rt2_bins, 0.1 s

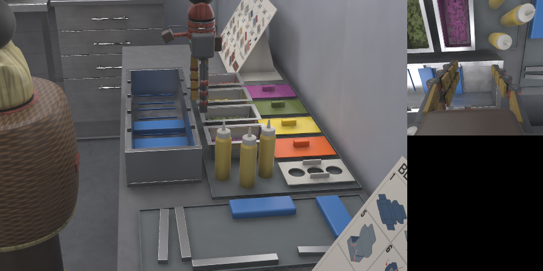R 524 1 199, 1 1 -100, 4 -100 -1, 66. Base. Camera 424 -1225 749, 8 88 -47, 100 -8 1

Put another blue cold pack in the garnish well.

0 137 112 131 128 128 128 127 128 128 128
